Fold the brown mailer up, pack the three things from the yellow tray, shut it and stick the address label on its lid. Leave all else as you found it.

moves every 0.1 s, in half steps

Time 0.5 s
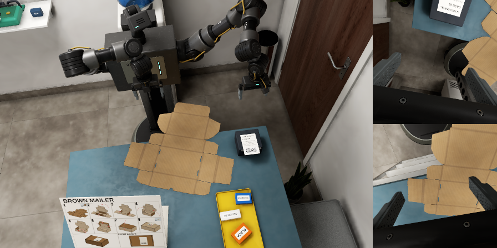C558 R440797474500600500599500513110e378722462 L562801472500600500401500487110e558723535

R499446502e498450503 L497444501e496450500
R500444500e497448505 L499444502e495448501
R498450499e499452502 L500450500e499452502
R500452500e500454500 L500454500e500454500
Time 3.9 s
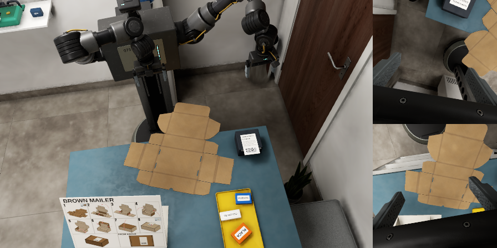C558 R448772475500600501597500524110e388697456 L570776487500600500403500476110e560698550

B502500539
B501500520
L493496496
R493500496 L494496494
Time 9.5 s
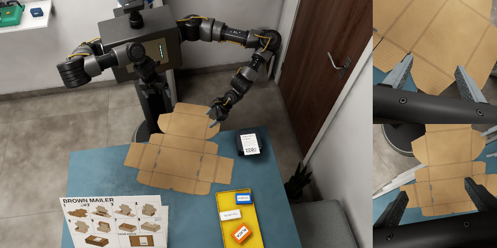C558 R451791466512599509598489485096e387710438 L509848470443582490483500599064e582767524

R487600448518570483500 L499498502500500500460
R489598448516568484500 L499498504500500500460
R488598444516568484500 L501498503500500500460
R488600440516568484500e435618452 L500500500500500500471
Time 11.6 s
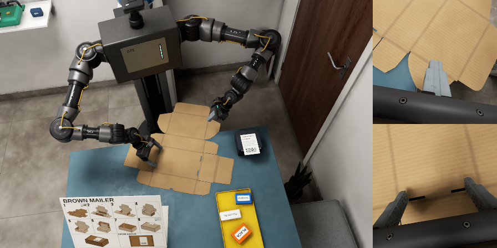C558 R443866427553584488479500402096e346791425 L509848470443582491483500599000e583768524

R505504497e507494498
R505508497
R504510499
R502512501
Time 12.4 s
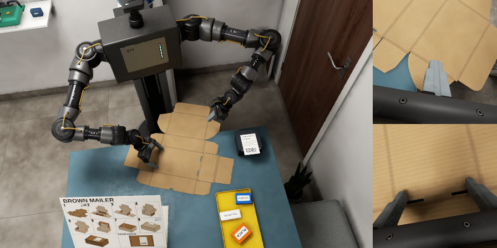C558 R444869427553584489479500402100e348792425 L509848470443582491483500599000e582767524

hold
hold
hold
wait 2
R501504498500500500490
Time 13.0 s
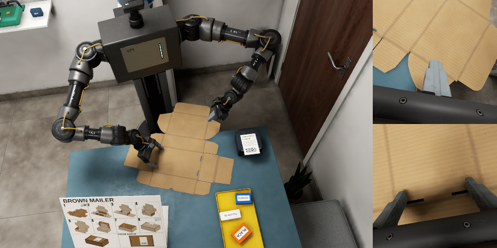C558 R444869427553584489479500402100e348792425 L509848470443582491483500599000e582767524

R499506497500500500478
R497508497
R494508498499500502483
R494508498
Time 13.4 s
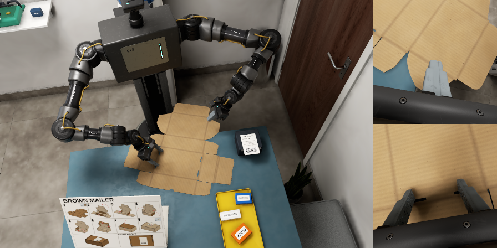C558 R444869427554584489479500402073e348792425 L509848470443582490483500599000e582767524

R494508498500500500489
R492508498
hold
R494508500499500502485
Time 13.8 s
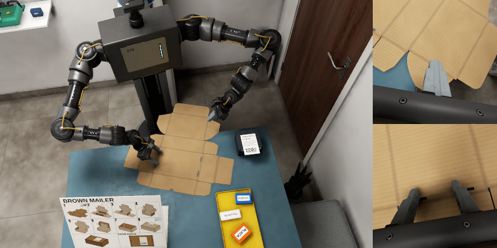C558 R444869427554583489479501402057e347792426 L509848470443582490483500599000e582767524

R494508500
hold
hold
hold
hold
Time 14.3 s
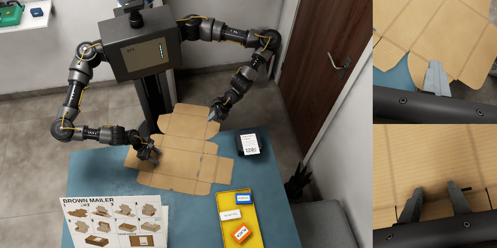C558 R443869427554583488479499402043e346792426 L509848470443582491483500599000e582767524

R499498502501500503518
R499488502501500503540
R502488501502500501540
R502492501500500500539
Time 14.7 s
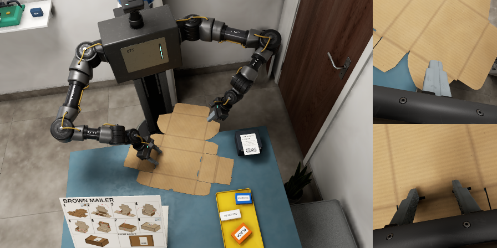C558 R443868427553584488479500402058e347791425 L509848470443582491483500599000e582767524

hold
R500498500500500500500
hold
hold
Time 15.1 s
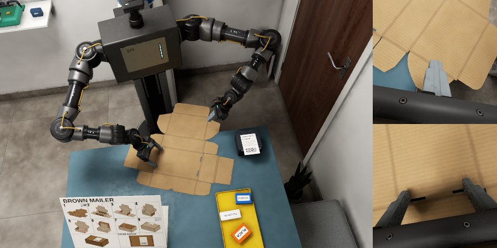C558 R443868427553584489479500402090e347791425 L509848470443582491483500599000e582767524

R499506497
R499510496500498500500
R499514496
R499512497500498500488
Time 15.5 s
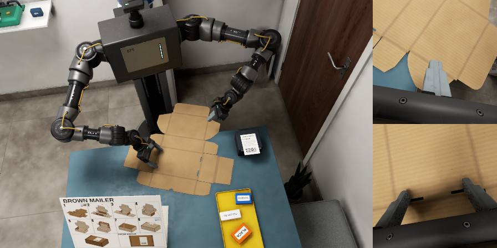C558 R443869426553584489480500402090e347792425 L509848470443582491483500599000e582767524

hold
R496508501500500500476
hold
R496504499500500500487
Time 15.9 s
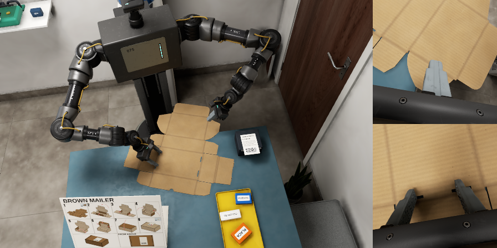C558 R443870426554584489480500402066e346792426 L509848470443582490483500599000e582767524

R496504499
R494504498
hold
hold
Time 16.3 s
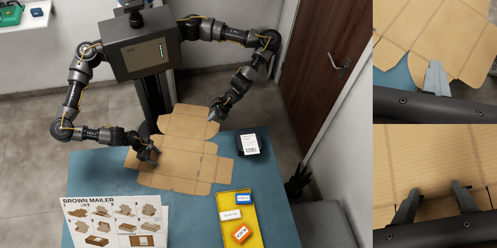C558 R443870426554583490481500402057e346792426 L509848470443582491483500599000e582767524

hold
R496504499499500502485
hold
hold
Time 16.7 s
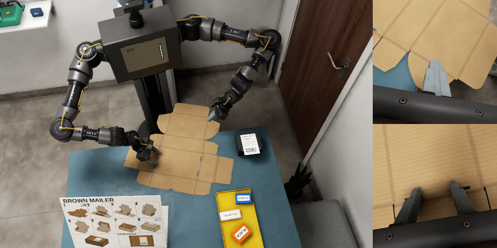C558 R442870426554584489481500402049e346792426 L509848470443582491483500599000e582767524

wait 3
R497504501499500502491
hold
hold
R503502499
R504500499499498502500
R494498505500486500500
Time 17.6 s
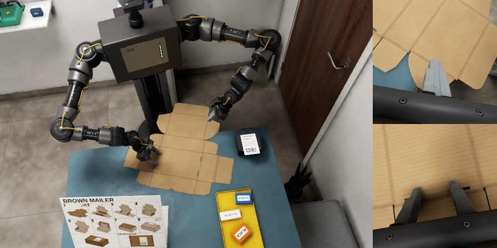C558 R443870426554584490482500402048e346792426 L509848470443582491483500599000e582767524

R479498512500474500500
R469498518500466500500
R467500519500464500500
R469500520500462500500
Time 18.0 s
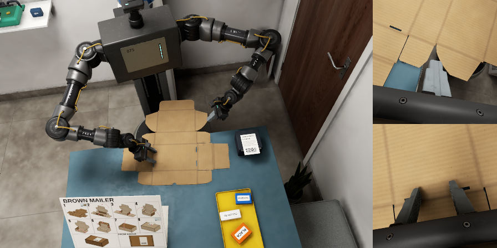C558 R437870429555584502504500400048e342790426 L509848470443582491483500599000e582767524

R474500517500466500500
R484500510500478500500
hold
R499502502
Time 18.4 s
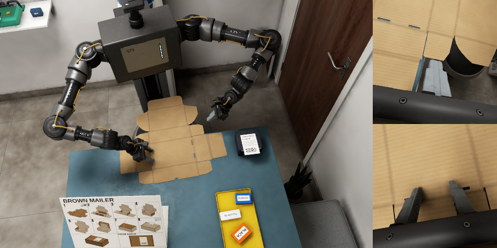C558 R434870431554584510517500402048e339788427 L509848470443582491483500599000e582767524

hold
hold
R500502500500500500512
hold
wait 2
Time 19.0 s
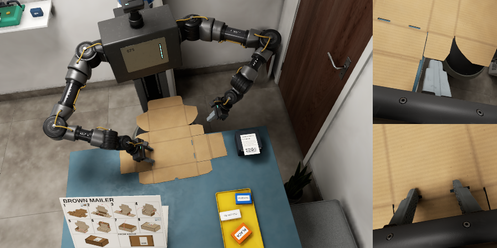C558 R434870431554584510517500402060e339788427 L509848470443582491483500599000e582767524

R500492500500500500506
R500478500
R524472503498500506530
R563484511497500516500e598474468
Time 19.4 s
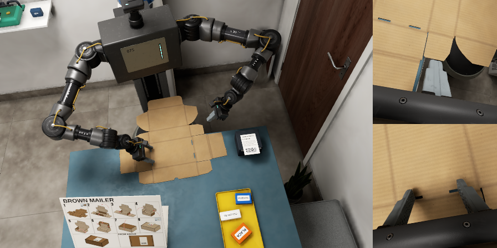C558 R435867431553584509517500401080e340787426 L508848470443582491483500599000e582767524

R602498517497500524500 L503514503
R616506518495500530500 L508540509499500504500
R592510514495500524500 L510560514
R550516509496500513500 L508566515500500506500
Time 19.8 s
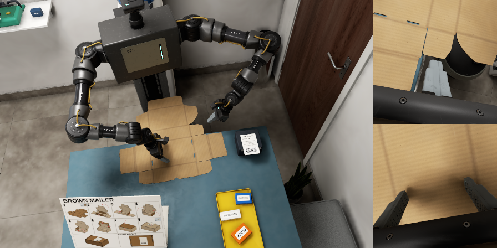C558 R453867434540591507517500402096e371783421 L509852471442581490483500599000e583771525

R510524503 L500568513498500506500
R494526500 L493572510498500506500
R494522498 L491578508498500506500e490542491
R496522499 L496580505500500508500
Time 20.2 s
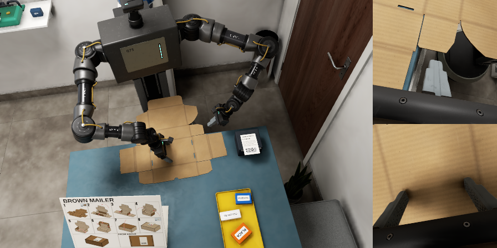C558 R457870435538592507517500401096e374784421 L509868474439578490484500599000e582779524

L483566501
L458536493
L449496488
L469464492500500500500
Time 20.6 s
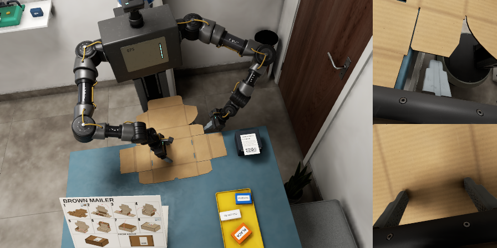C558 R457870435537592507517500401096e374784421 L503876473437577490484500599000e579786520

L485446495501500498500
L481442494500500492500
L465446491503500482500
L453452489506500473500
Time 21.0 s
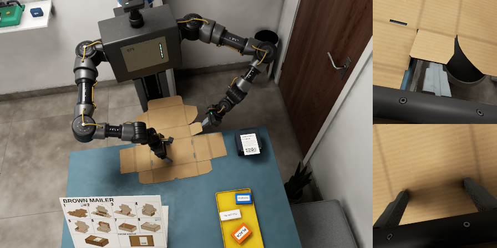C558 R457870435537593507517500401096e374784421 L499866473441580490483500599000e579780518

L445460487507500464500e454450393
L443470486508502463500e433450374
L443482486508502463500
L445494487506500466500
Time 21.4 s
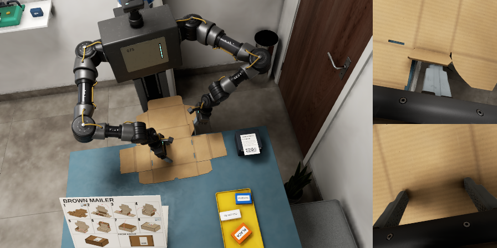C558 R457870435537592507517500401096e374784421 L488859471461592494484499599000e568772496

L447508488503500470500
L451518489505500472500
L455526490504500474500
L461530490505500476500
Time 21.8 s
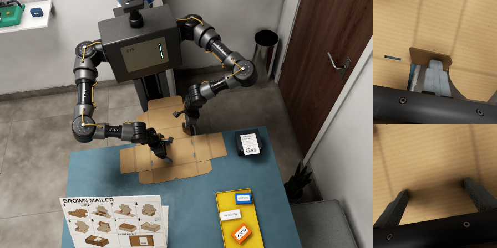C558 R457870435537592507517500401096e374784421 L478862469479598497484500599000e549769477

L467532492504500480500
L473532492503500484500
L481526494501500490500
hold
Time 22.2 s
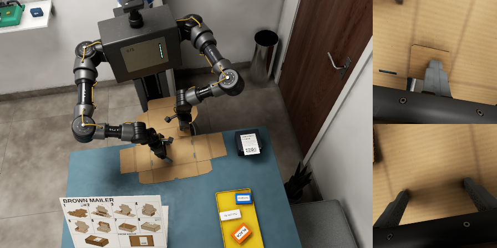C558 R457870435538592507517500401096e374784421 L473867468490600499484500599000e534772469

hold
L501502498
hold
hold
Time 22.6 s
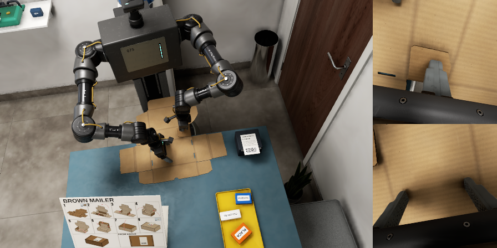C558 R457870435538592507517500401096e374784421 L472868468491600499483500599000e534772468

hold
L501502496
L502502494
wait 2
L501502496
hold
